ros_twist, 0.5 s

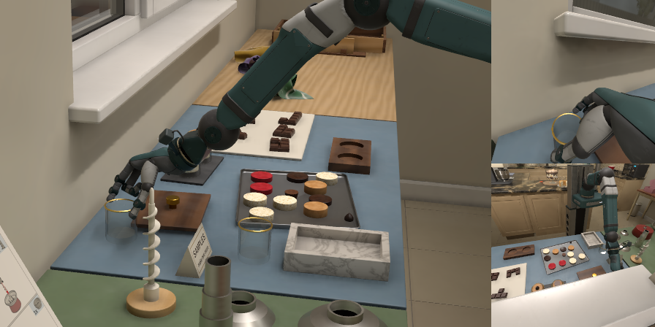R 783 -205 851, 50 33 -80, 54 -84 0, 52, tips 15 1 125, 15 92 126, 6 44 74. Camera 643 1232 1439, -6 -94 -33, -100 5 4

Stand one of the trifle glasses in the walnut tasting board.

twist: {linear: {x: 0.000, y: 0.000, z: -0.016}, angular: {x: 0.01, y: 0.00, z: 0.01}}
gripper: {position: 0.025}
thumb: {thumb_x: 0.000, thumb_y: 0.015, thumb_z: 0.000}
index: {index_x: 0.002, index_y: -0.010, index_z: 0.000}
middle: {middle_x: 0.000, middle_y: 0.000, middle_z: 0.000}
